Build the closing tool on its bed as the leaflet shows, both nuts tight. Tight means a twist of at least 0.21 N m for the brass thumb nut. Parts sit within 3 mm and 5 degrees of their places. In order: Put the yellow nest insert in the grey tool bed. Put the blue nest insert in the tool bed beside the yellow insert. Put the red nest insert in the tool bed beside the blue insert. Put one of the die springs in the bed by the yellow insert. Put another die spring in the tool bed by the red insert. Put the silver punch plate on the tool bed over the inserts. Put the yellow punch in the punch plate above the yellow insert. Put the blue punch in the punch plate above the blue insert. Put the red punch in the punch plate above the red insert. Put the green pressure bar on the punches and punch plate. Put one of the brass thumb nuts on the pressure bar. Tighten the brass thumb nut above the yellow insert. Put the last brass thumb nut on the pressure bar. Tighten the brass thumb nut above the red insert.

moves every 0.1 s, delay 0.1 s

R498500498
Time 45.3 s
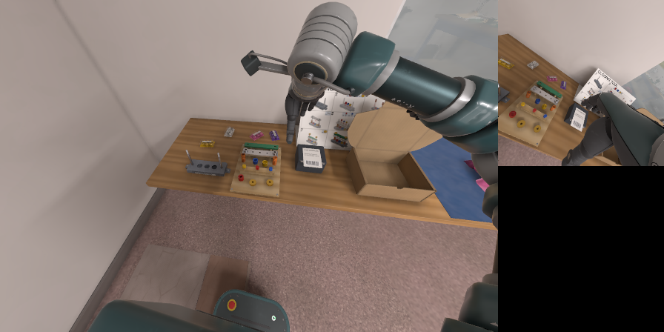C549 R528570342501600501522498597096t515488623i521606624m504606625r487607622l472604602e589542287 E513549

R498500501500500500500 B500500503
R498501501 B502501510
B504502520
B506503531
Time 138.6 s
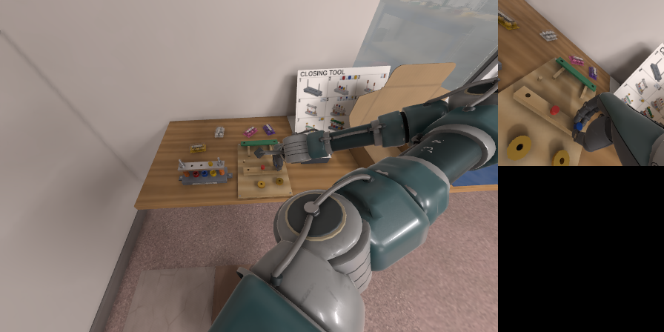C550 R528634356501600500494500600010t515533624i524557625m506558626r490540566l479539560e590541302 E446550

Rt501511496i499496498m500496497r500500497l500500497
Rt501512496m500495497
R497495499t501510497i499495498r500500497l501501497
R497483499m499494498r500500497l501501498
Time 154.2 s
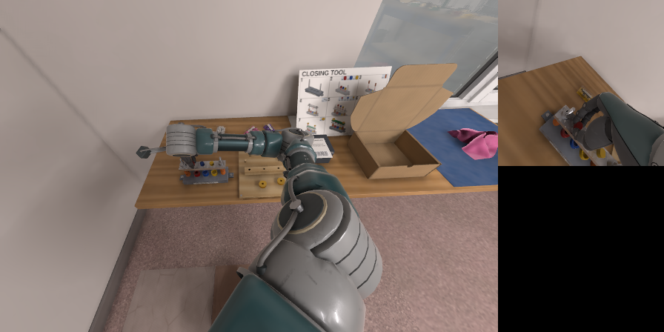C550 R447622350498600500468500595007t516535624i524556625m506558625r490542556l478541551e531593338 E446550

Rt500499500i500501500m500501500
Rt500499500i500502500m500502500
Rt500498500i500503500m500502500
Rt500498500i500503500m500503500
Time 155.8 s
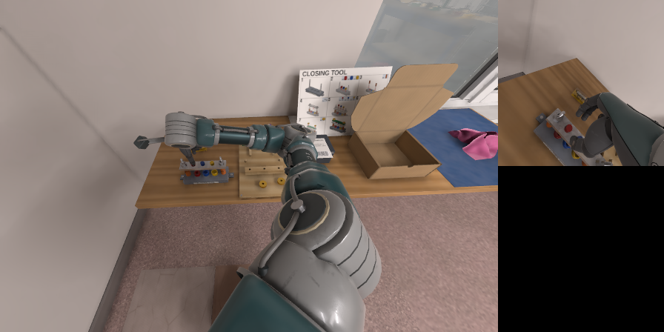C550 R451613353499600500471499596037t515521624i524573626m507573626r490540566l478540559e536587340 E446550

R541498529499505500500e567452491
R541502530500505500500
R540506530500504499500
R539509530500504499500
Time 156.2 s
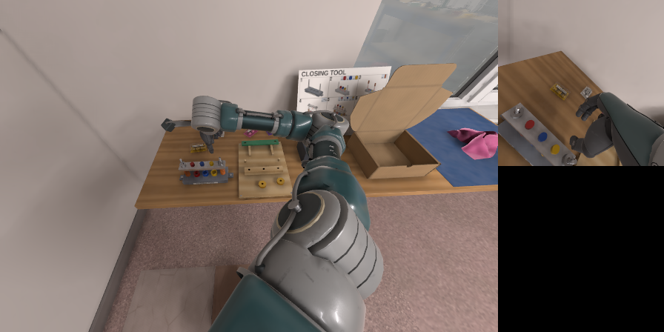C550 R469612366499600500477500597037t515521624i524573626m507573626r490540566l478540559e555573337 E446550

R539510530500505499500
R539512529500505499500
R539514529500505499500
R540515529500505499500
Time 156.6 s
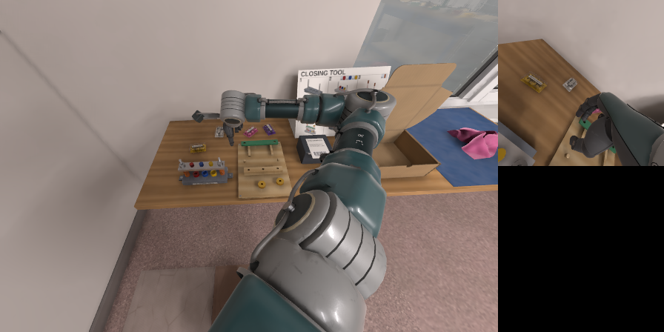C550 R486616378499600499484501599037t515521624i524573626m507573626r490540566l478540559e567555330 E446550

R539516529500504499500
R539518528500504499500
R535519525500504500500
R529519521500504500500
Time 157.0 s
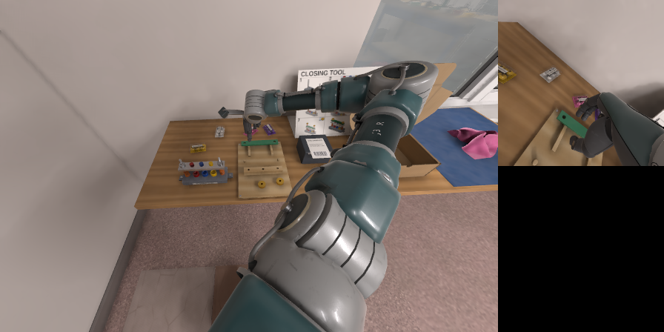C550 R504623390500600499491501600037t515521624i524573626m507573626r490540566l478540559e570544326 E446550

R519517515500503499500
R508515508
R500511502
R498507499
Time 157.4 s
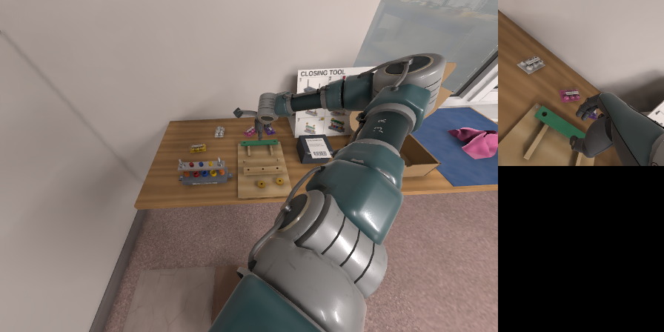C550 R511628396500600500494500600037t515521624i524573626m507573626r490540566l478540559e570544326 E446550

hold
hold
hold
hold
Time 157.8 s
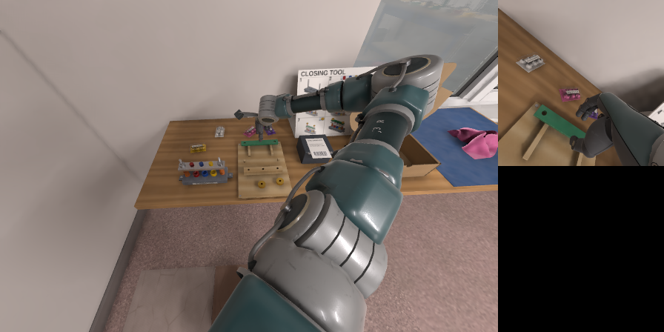C550 R512629396500600500494500600037t515521624i524573626m507573626r490540566l478540559e570544326 E446550

hold
hold
R496511499
R496519499
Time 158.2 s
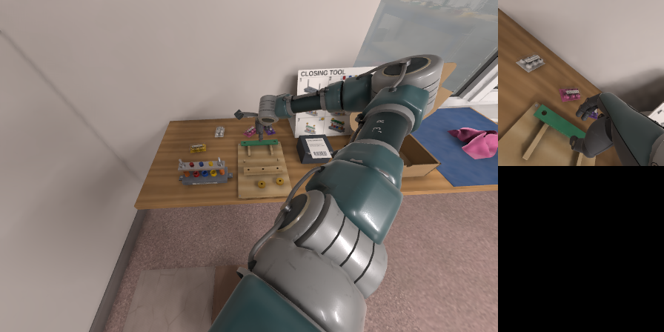C550 R512629396500600500494500600037t515521624i524573626m507573626r490540566l478540559e570545326 E446550

R497523499
R497521499
R497517498
R498512498
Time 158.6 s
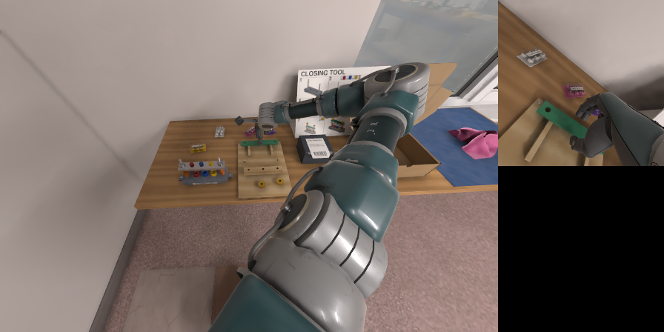C550 R512637396500600500494500600037t515521624i524573626m507573626r490540566l478540559e569549328 E446550

R498507499
hold
hold
hold
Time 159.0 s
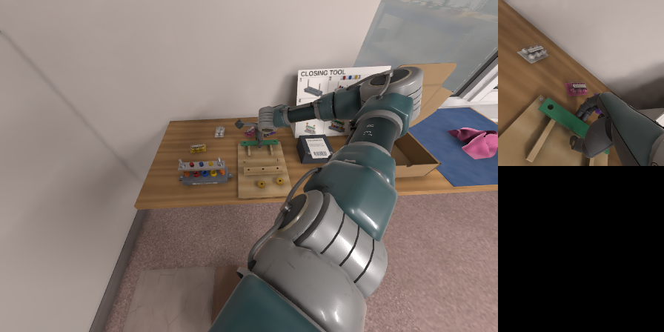C550 R512639396500600500494500600037t515521624i524573626m507573626r490540566l478540559e569550328 E446550

hold
hold
hold
Rt500505500i500494500m500494500
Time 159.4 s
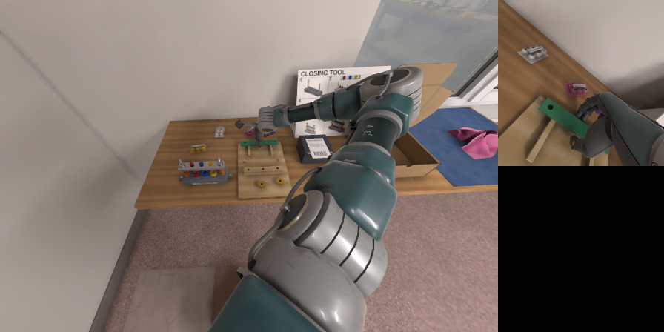C550 R512639396500600500494500600037t515521624i524573626m507573626r490540566l478540559e569550328 E446550

hold
Ri500494500m500494500
Rt500504500i500494500m500494500
Rt500504500i500494500m500494500
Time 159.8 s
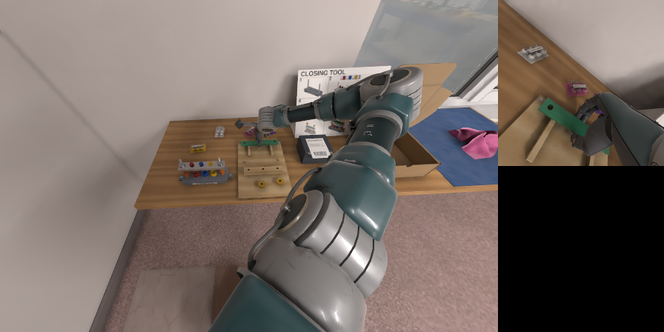C550 R512639396500600500494500600026t515525624i524567626m507567626r490540566l478540559e569550328 E446550

Ri500497499m500498499
Rt501512497i499495498m499496497r500500498l501500498
Rt502520494i499493497m499493496r500500497
R497496498t502521493i499491497m499491496l501500497
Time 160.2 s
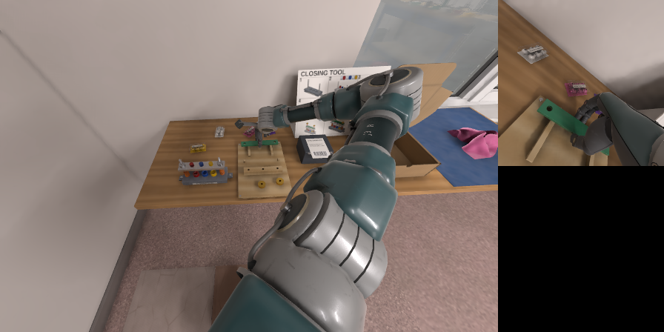C550 R512639396500600500494500600024t515526625i524565626m506565625r490540565l479540558e569550328 E446550

R495484497t502520494i498489497m500489496r500500497
R488473492i498488497r500500497l501500498
R478467483l500500498
R467468476r500500497l500500498
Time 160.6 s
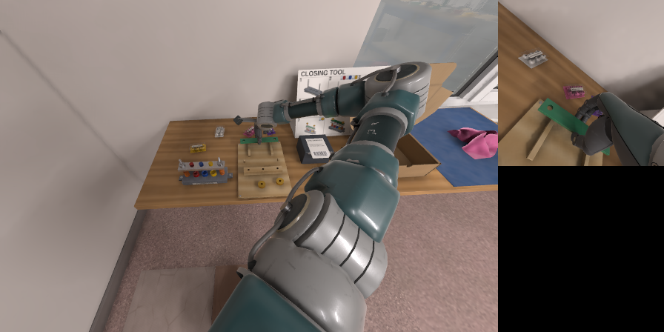C550 R509631394500600500494500600023t515527624i524565626m507565625r490540561l479540555e570546327 E446550

R461473472
R457480469r500501497l500501498
R455483468
R454485467
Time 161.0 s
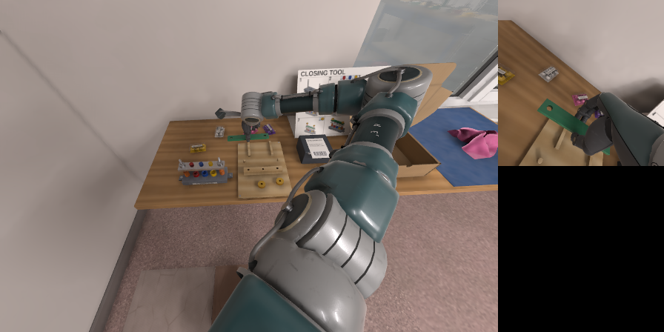C550 R494619382500600500494500600023t515527624i524564626m507565625r490541558l478540553e567553330 E446550

R454488467r500501498l500501498
R453490467
R453492468e477529510
R454493467r500502499
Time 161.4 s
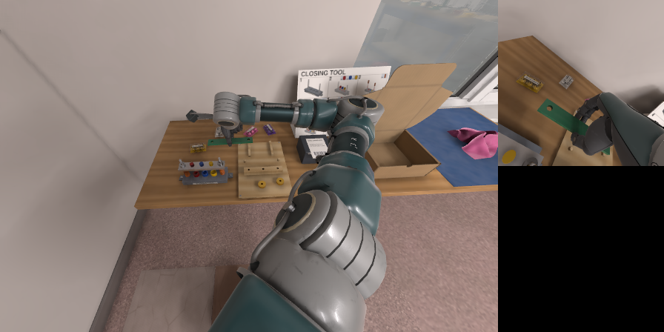C550 R477612368500600500494500600023t515527624i524564626m507565625r490542556l478541551e553575337 E446550

R455495467499500499500
R459499469
R464502474
R474505481
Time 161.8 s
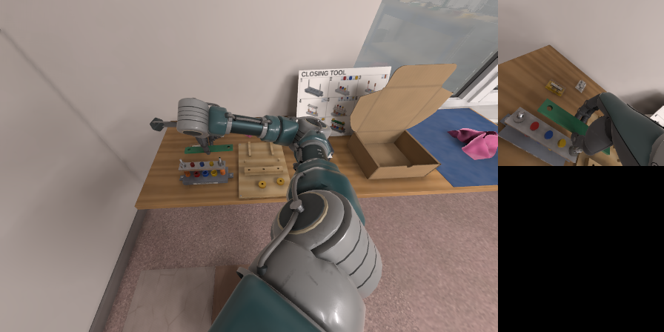C550 R460610355501600500494501600023t515527624i524564626m507565625r490543555l478541551e533588340 E446550

R486508489
R494508496
R497505499
hold
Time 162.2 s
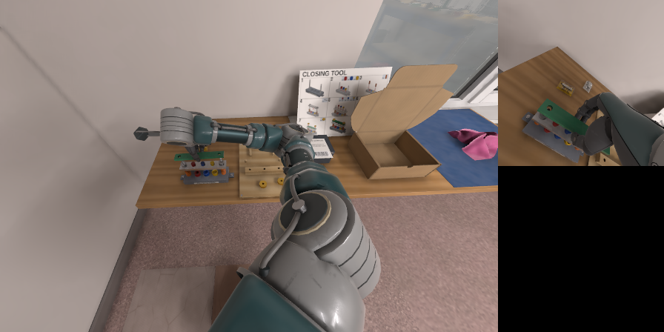C550 R455612351501600499494501600023t515527624i524564626m507565625r490543555l478541551e530590340 E446550

hold
hold
hold
hold
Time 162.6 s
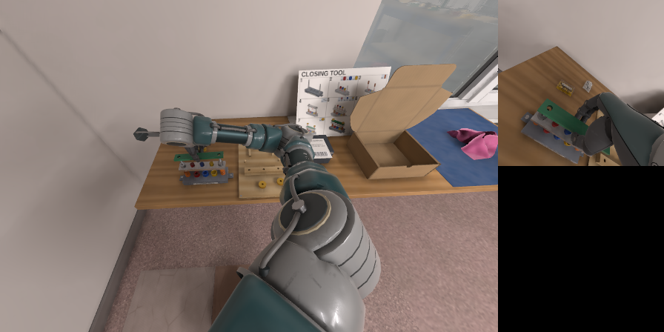C550 R455612351501600499494501600023t515527624i524564626m507565625r490543555l478541551e529590339 E446550

hold
R498507500500500502500
R498511499501500503500
R499512499
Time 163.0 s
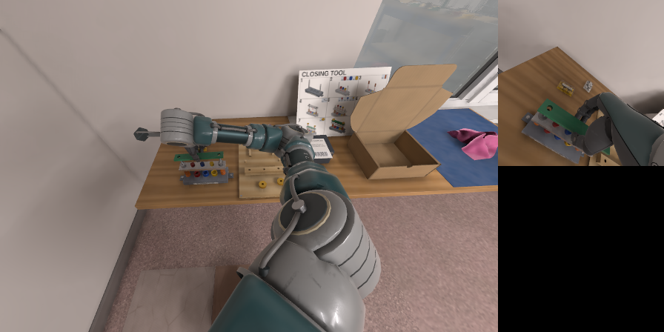C550 R455614351499600499494501600023t515527624i524564626m507565625r490543555l478541551e531591339 E446550

R498511500
R497513500
R497515500
R498513500
